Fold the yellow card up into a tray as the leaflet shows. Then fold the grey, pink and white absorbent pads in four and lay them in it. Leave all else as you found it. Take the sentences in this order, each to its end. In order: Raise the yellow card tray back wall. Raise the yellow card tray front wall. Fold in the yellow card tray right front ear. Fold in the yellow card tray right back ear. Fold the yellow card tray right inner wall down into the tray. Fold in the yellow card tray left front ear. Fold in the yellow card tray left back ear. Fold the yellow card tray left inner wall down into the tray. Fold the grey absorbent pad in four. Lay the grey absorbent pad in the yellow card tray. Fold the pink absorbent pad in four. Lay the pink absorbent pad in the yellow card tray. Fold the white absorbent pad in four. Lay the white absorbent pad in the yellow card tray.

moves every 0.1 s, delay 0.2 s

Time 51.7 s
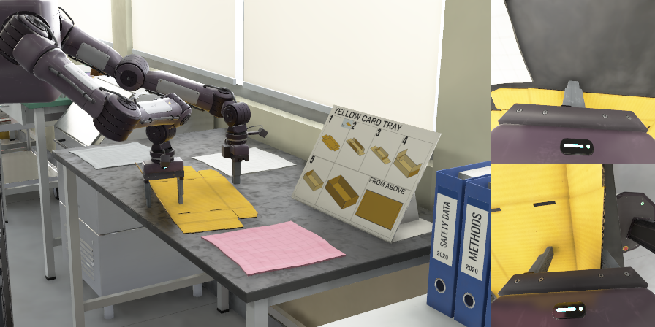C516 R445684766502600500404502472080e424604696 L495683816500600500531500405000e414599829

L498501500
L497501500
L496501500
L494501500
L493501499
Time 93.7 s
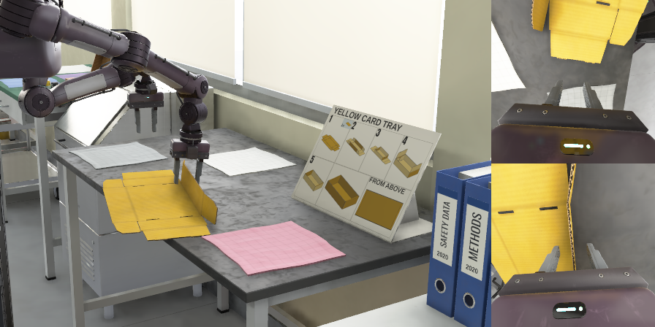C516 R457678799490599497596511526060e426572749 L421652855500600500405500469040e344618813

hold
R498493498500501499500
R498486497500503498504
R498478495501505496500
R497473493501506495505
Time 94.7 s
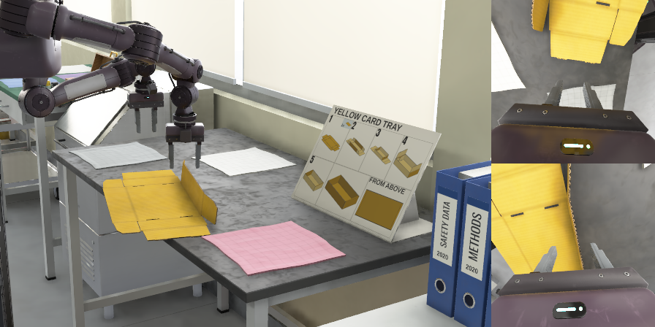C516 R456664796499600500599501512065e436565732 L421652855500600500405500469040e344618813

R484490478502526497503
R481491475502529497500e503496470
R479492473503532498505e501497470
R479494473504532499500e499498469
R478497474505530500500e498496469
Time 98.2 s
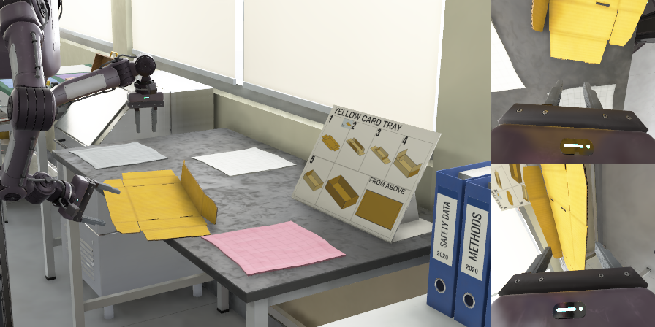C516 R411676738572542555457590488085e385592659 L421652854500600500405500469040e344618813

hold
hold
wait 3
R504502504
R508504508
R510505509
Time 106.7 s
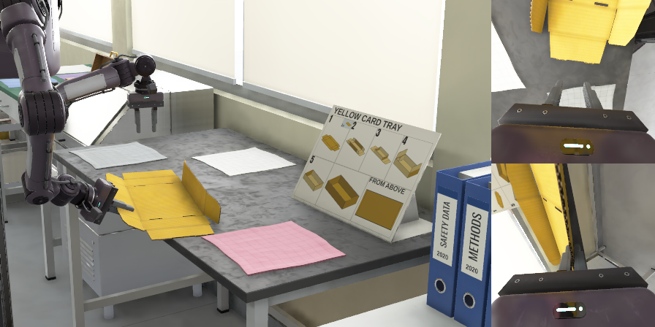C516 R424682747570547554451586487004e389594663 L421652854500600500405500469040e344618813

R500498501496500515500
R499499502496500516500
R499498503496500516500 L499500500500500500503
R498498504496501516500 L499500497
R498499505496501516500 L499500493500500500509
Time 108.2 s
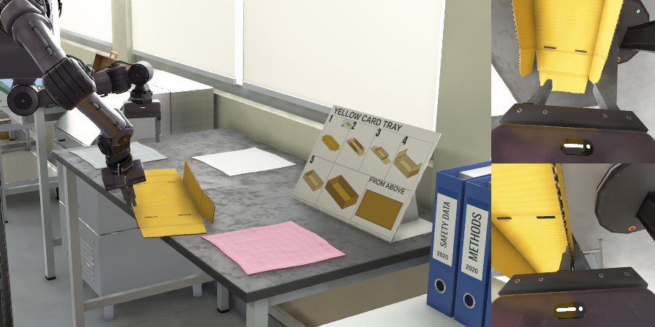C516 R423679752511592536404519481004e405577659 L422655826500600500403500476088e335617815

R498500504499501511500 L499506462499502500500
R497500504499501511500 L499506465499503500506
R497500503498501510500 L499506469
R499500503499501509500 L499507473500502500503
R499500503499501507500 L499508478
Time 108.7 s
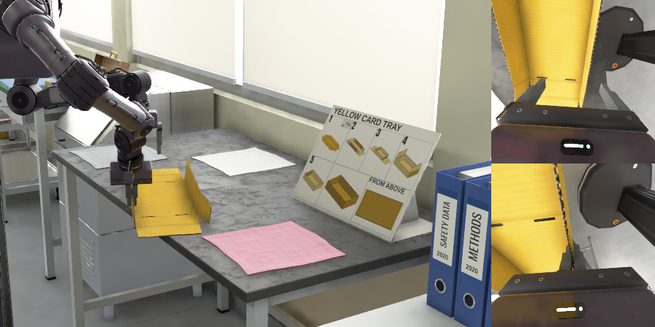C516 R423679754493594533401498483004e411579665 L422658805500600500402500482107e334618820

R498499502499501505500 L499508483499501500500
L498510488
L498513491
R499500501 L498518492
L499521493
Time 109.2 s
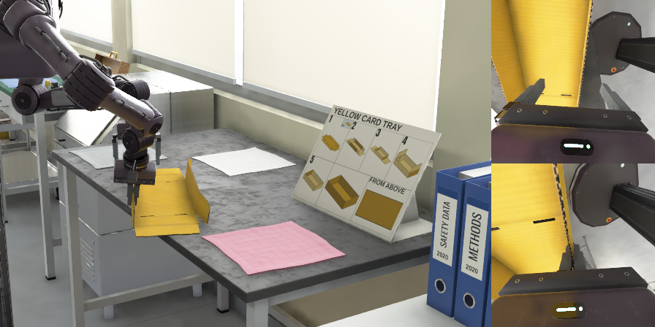C516 R423679754485594532402490485003e414580669 L421663795499600500401499484110e337618823

L499522495
L499522496
L499520496
L499516498
L498513500
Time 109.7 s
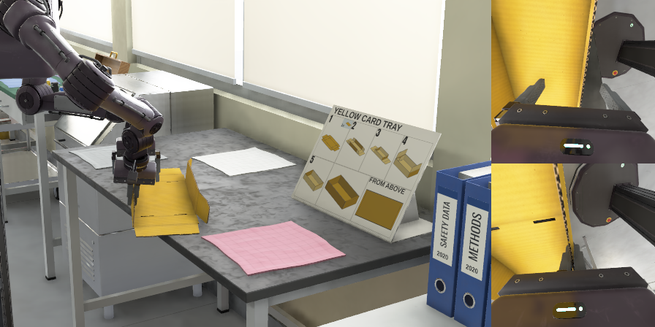C516 R423679754485594531402490485003e414580669 L421676791499600500401499484110e339619827

L498511500
L499509500
L500508501
L500507501
L499506501
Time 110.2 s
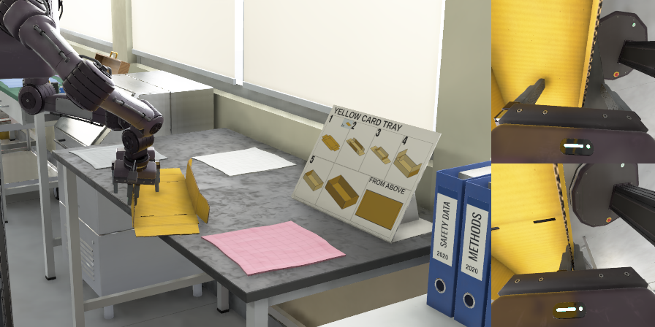C516 R423679754485594531402490485003e414580669 L421682790499600500401499484110e341619829

L498505501
L498506501
hold
hold
R501497500496499499510
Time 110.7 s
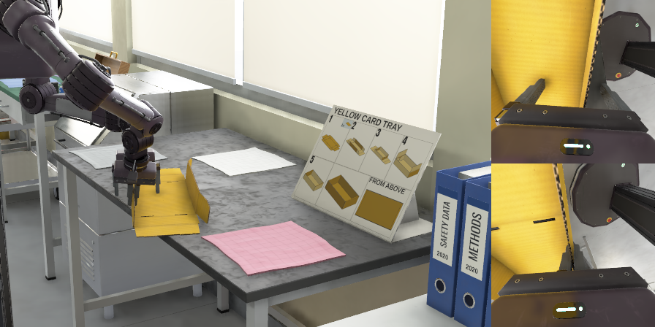C516 R423679754486594532402490485003e414580669 L422684790502600500401502484109e341619831

R503494498492499497525
R506491498490499496500
R507490498489499496540e515496515
R509490498489500495500e516495517
R510490498489500495540
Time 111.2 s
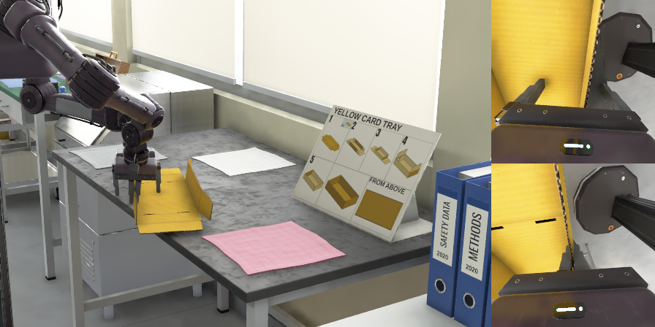C516 R425677753490597520402493484004e417580672 L422683790503600500401503484110e341619832

R509492498490499496531
R509494498491499496521
R510495499494500497500
R510496500496500498500
R510498500
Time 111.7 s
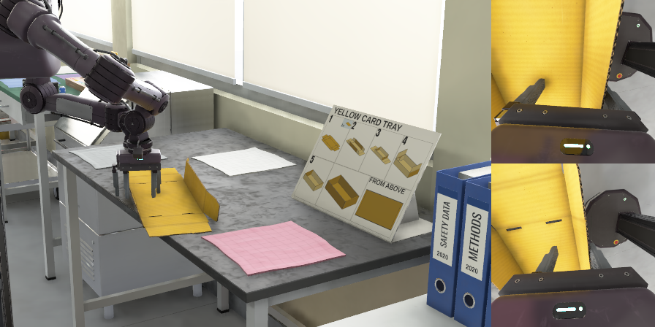C516 R430673752498600503401499483061e424578681 L422684790502600500401502484110e341619832

R510500501
R511501501
R511501502
R510502502
R509503502
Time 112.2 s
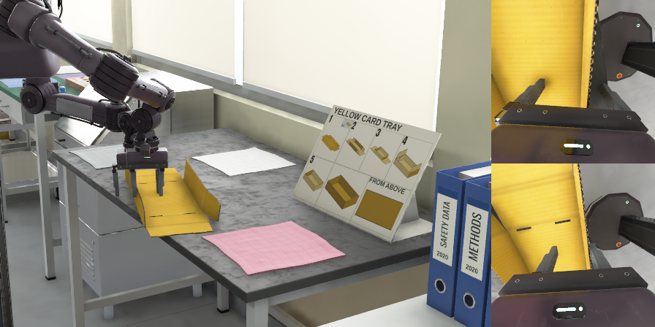C516 R435672753499600500401499483061e426578684 L422684790502600500401502484110e342619832

R509505502
R508506502
R506506502
R505504502
R502501501
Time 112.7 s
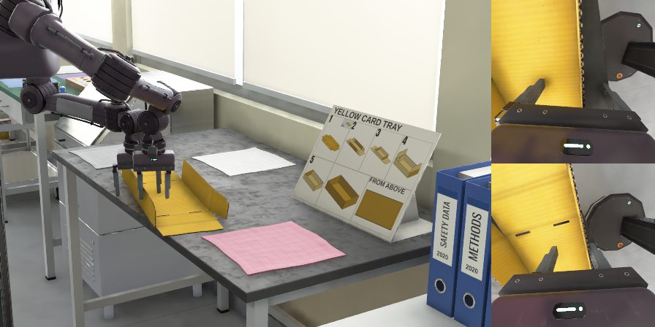C516 R439675753498600500402498483061e427578686 L422684791502600500401502483110e342619832

R497497501
R493494500
R491492500
R489492499
R488493498500500500503
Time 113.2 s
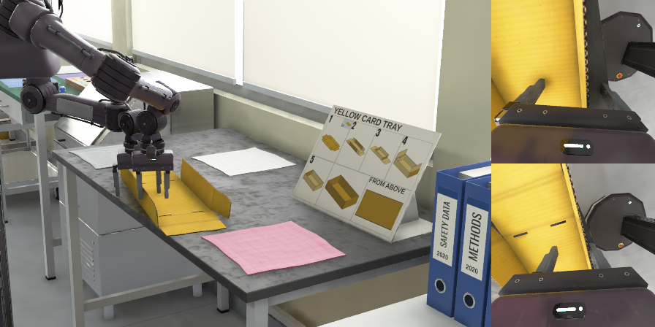C516 R438674753499600500401499483061e426578685 L422684791502600500401502483110e342619832

R486497496
R485499494500500500507
R483500492
R482500491
R483501491
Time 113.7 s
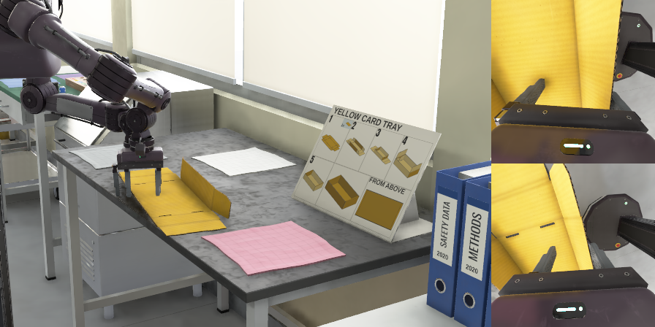C516 R431672751500600500401500483068e425578682 L422684791502600500401502483110e342619832

R486501492
R491501492
R494502492500500500503
R497503489
R500503487
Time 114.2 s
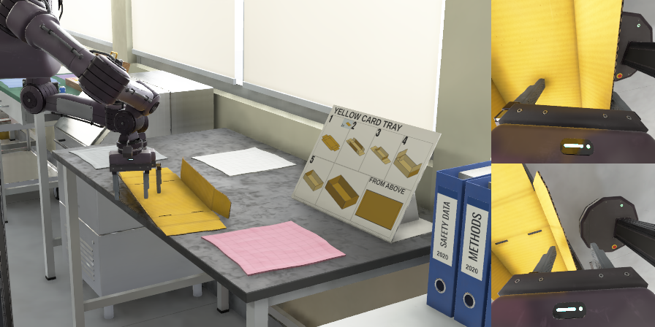C516 R424672746500600500401500483068e421578677 L422684791502600500401502483110e342619832

R502504487
R502504488
R503503489
R503503492e499495495
R501502495
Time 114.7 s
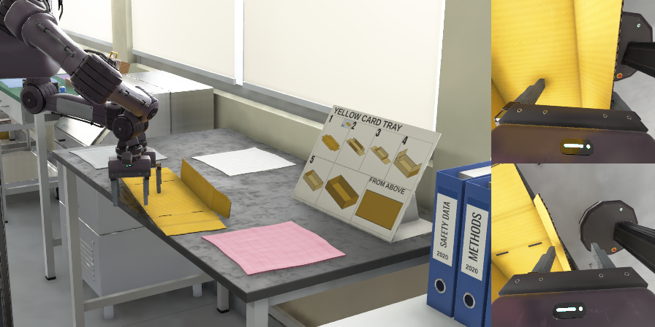C516 R425675739500600500401500483071e418577671 L422684791502600500401502483110e342619832

R500500499
hold
hold
R497499512500497500488
R495500524500493500473
R495500530500490500500
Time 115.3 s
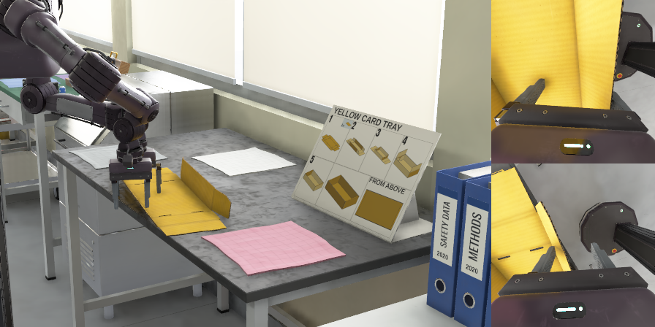C516 R425675737500600500402500482071e418575669 L422684791502600500401502483110e342619832

R495500530500490500462
R497499526500492500500
R500499521500494500471 L495505500
R505499514
R507498509500499500493
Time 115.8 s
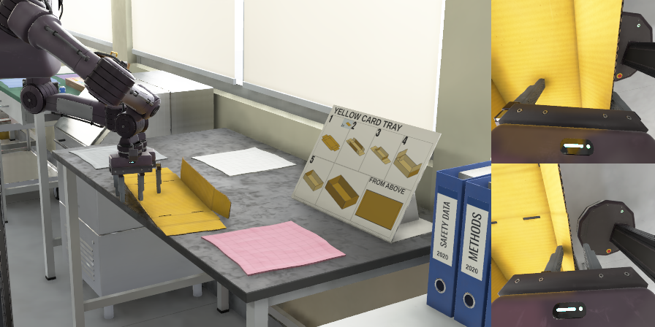C516 R423676752499600500406499466032e423580682 L422684791502600500401502483110e342619832

R509497506
R510496506500501500495
R510496506
R509496504
R507496503
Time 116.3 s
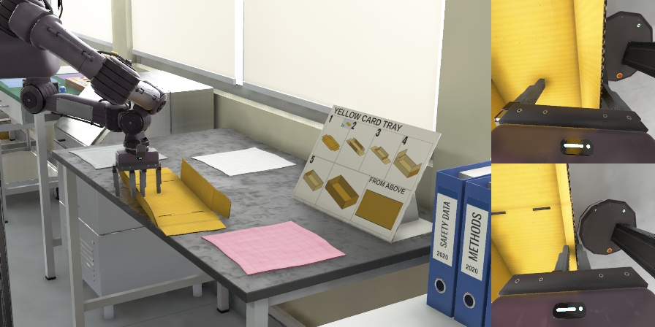C516 R428674757499600500406499465014e426580687 L422684791502600500401502483110e342619832

R506496502
hold
R502498501501500499497
R501498501501500499486
hold
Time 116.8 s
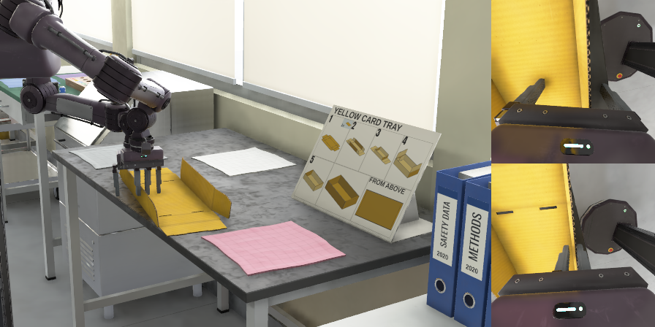C516 R430673758499600500406499465014e427580688 L422684791502600500401502483110e342619832

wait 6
R500499499
hold
hold
hold
hold
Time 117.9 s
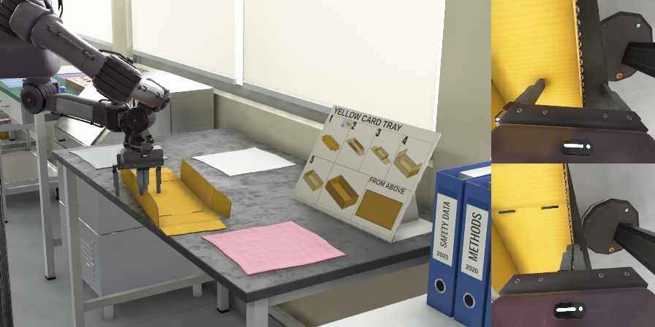C516 R431673758500600501406500465002e427579688 L422684791502600500401502483110e342619832

Le508502496
hold
Le511501496
Le514501496
R500499500 Le514501497
Le515501497
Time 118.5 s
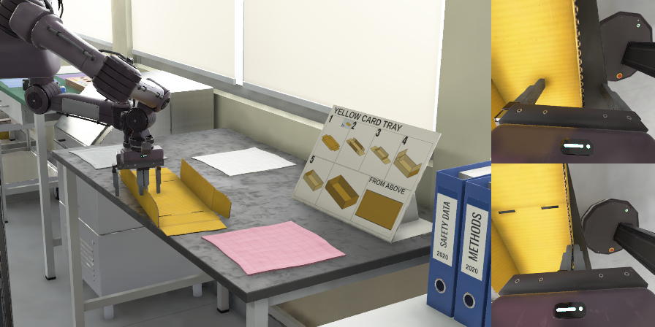C516 R431673758500600501406500465002e427579688 L422684790502600500401502484110e345619832

Le517501498
Le518500500
Le519499503
Le522498506
Le524497509
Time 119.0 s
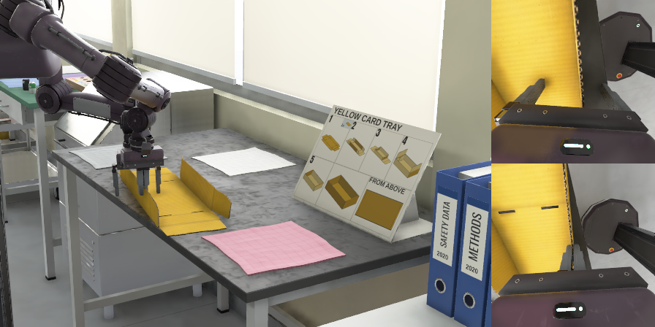C516 R431673758500600501407500465002e427579688 L422684790502600500401502484110e353619834

Le526494513
Le528492517
Le529489518
Le529487518
L497497499e538481521
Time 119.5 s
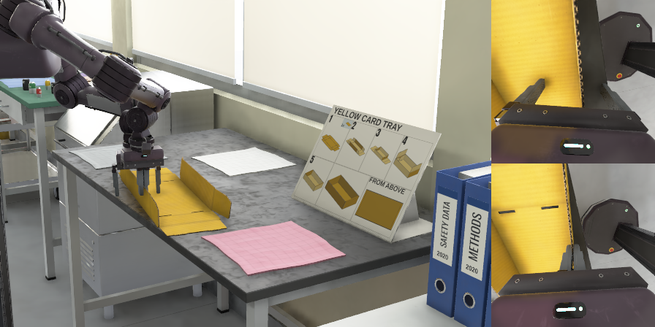C516 R431673758500600501407500465002e427579688 L422684790502600500401502483110e365616842

L498484499499501502500e554467526
L500469500e563453527
L498461502500500502500e559446521
L496461502e547449513
R496500500499501501500 L496468501e533459506
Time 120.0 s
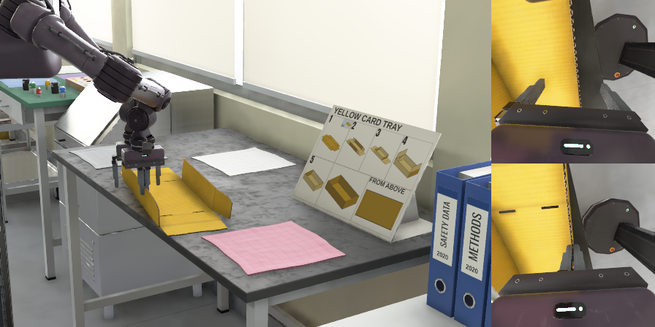C516 R431673758500600501406500465002e427579687 L422675790502600499401501484110e388601856

R494500500499502501500 L498477501501499501500e521472503
R493500500499503501500 L500487502500498501500e512482501
R492500501499505500500 L501495502500496501500e507489501
R490500502499506500500e501500503 L503497503500493500500e506489501
R489500502499506501500 L505497504500491500500e506487502
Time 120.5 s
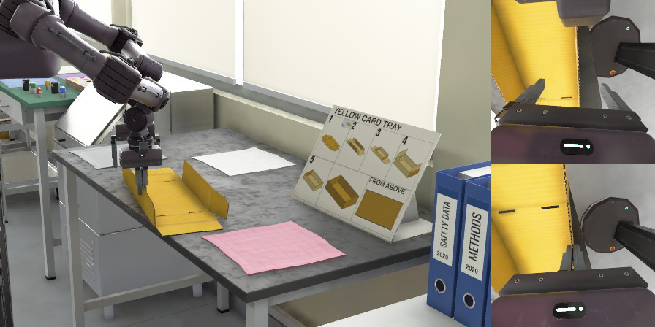C516 R429673758500600501405500469002e426580688 L422662791500600500402500481110e404581860

R489500502499506501500 L507498506500488500500e506486503
R490500502499506501500 L508498506500486500500e506486503
R491499501499505500500 L509498507500484500500e506486502
R493500501499505500500 L509498507500483500500e505486503
R495500501 L509498507500482500500e506484502
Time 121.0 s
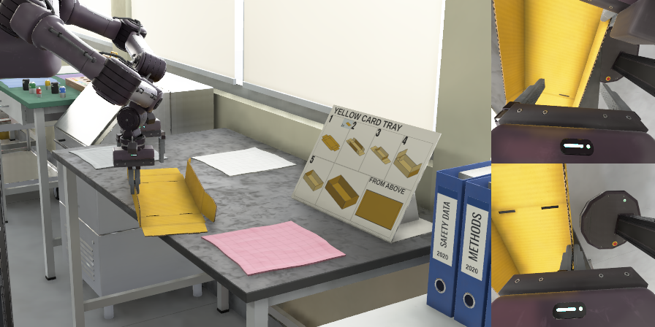C516 R424673759500600501402500479002e426581688 L426661794500600500408500460110e408574862

R496500501499502501500 L509499507500482500500e507482501
L509499506500483500500e505487501
L509499506500483500500e501495501
L507499506500484500500
L506499504500485500500
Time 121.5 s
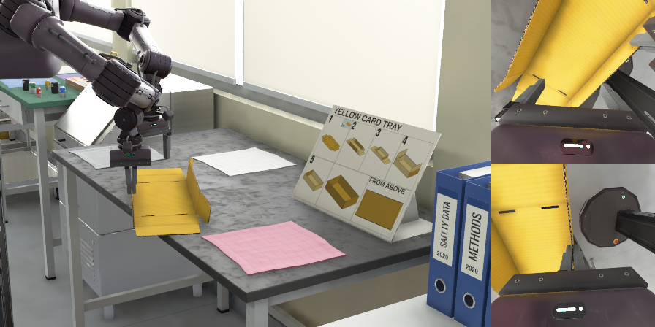C516 R422673760500600501401500484002e426582689 L431661798500600500427500431110e411566863

L505500504500485500500
L506501503500485500500e502497499
L506501503500485499500e505491497
L506501502500485499500
L506502502500484500500
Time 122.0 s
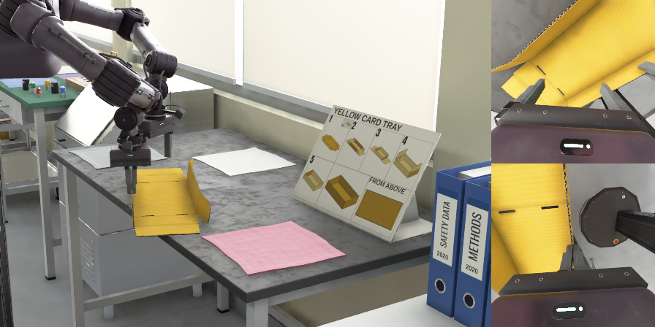C516 R422673760500600501401500484002e425582689 L435661800500600500451500413110e410566864

L506504502500484500500
L506504502500485500500
L505505502500485500500
L504505501500485500500
L504506501500486500500
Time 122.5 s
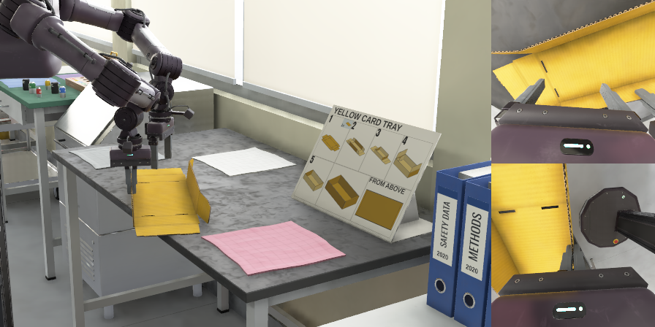C516 R422673760500600501401500484002e426582689 L439663801500600500480500402110e410567863

L504507501500488500500
L503507500500489500500
L501507500500490499500
L500511500500492499500
L500519500500494500500
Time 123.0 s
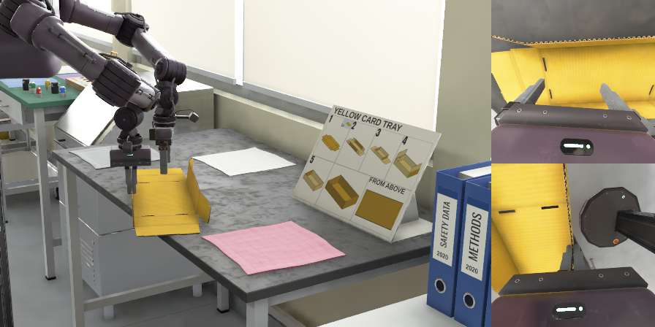C516 R422673760500600501401500484002e426582689 L442667802500600500505500400110e410570862

L499525500500495500500
L498528500500496500500
L499526500500497500500
L499520500
L499513500
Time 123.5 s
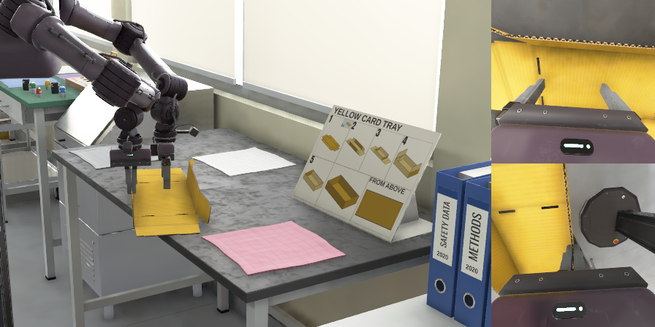C516 R422673760500600501401500484002e426582689 L442680801499600500516500401110e408576859

L499508500
L499510501
L499510501500500500500
hold
hold
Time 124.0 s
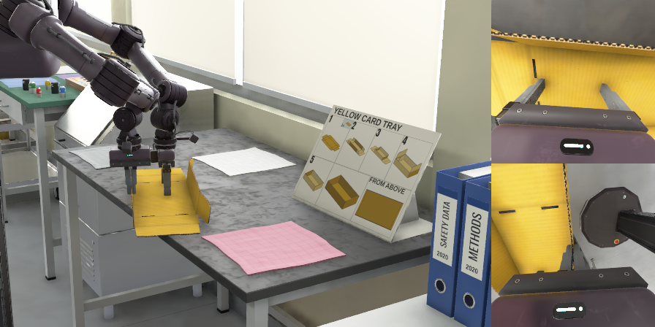C516 R422673760501600501401501484002e425582689 L442683802500600500516500401110e408579857

R499499500499500501533
hold
hold
hold
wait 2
R502499500
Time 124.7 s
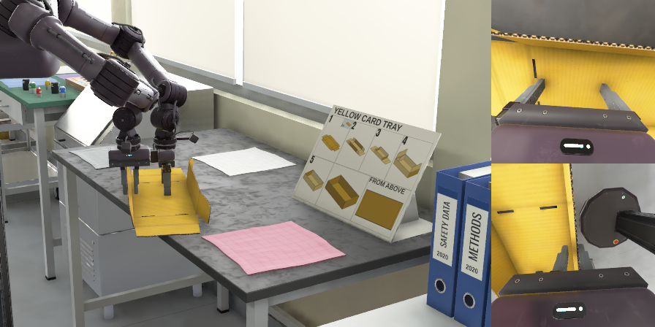C516 R421673759500600500401500484026e425582689 L442683802500600500516500401110e408579857

hold
R504499500
R510499501
R515499502
R514500502
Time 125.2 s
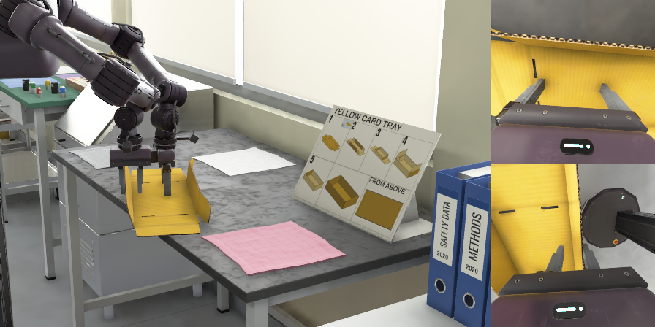C516 R423673760500600500401500484036e426582689 L442683802500600500516500401110e408579857

R513502502
R512502501
R513503501
R512505502
R512506502
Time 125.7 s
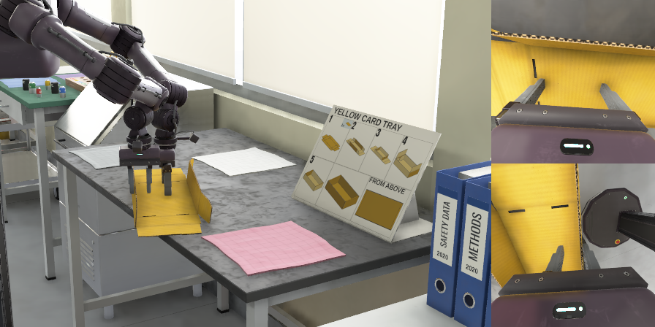C516 R429673760499600500401499483036e427581691 L442683802500600500517500401110e408579857

R510507502
R509507502
R507507501
R505507501
R503506501
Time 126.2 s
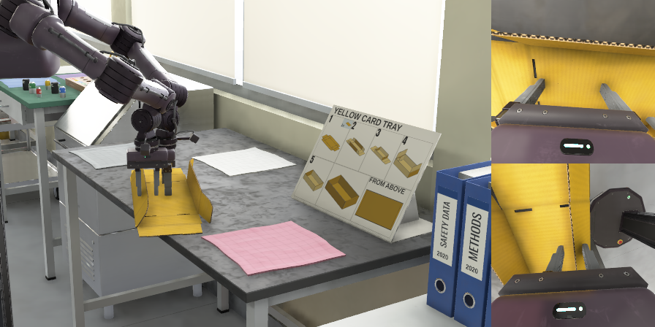C516 R434675761499600500401499484036e427581692 L442683802500600500517500401110e408579857

hold
hold
hold
R498501500
R496499499
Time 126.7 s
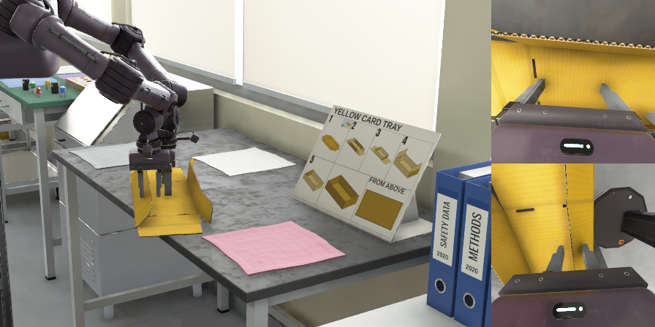C516 R435676762499600500401499484035e428581693 L442683802500600500517500401110e408579857

R493496499
R489494498
R486494498
R484496496500500500510
R481500491
